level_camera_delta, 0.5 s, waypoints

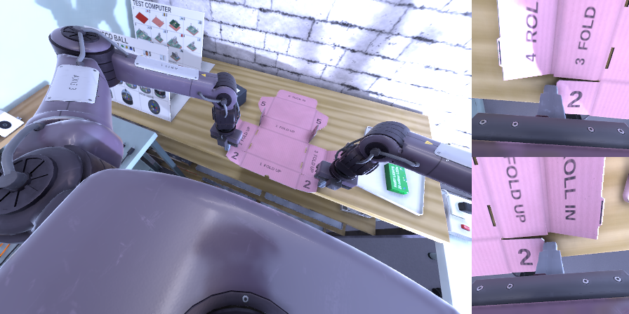R 323 576 181, 2 100 0, 91 -2 -41, 0. L -38 575 343, -2 100 1, 92 2 -40, 0. Base. Head 24 62. Camera 597, 0 89 46, 100 0 0

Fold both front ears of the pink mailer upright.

R490475504501500502500 L510476495499500498501 B500500500
